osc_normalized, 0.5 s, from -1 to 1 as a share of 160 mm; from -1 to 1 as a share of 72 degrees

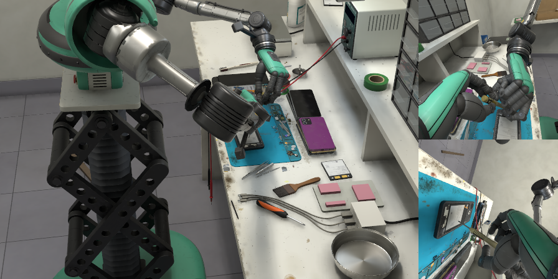R 389 35 858, 65 58 -49, -67 74 0, 13, tips 17 27 107, 17 67 108, 6 44 74, -10 40 66, -22 39 60. L 398 45 898, -34 -36 -87, -54 83 -13, 5, tips 15 -38 124, 24 -57 125, 6 -58 125, -11 -43 56, -22 -42 51. Base. Camera 75 -1509 1888, 9 81 -58, 99 -12 -1

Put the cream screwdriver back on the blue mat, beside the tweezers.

[0.000, 0.000, 0.000, 0.000, 0.000, 0.000, 0.91, 0.000, 0.015, 0.000, 0.008, -0.043, 0.001, 0.000, 0.000, 0.000, 0.000, 0.000, 0.000, 0.000, 0.000, 0.000, 0.000, 0.000, 0.000, 0.000, 0.000, 0.000, 1.00, 0.000, 0.000, 0.000, 0.000, 0.000, 0.000, 0.000, 0.000, 0.000, 0.000, 0.000, 0.000, 0.000, 0.000, 0.000, 0.000, 0.000, 0.000]
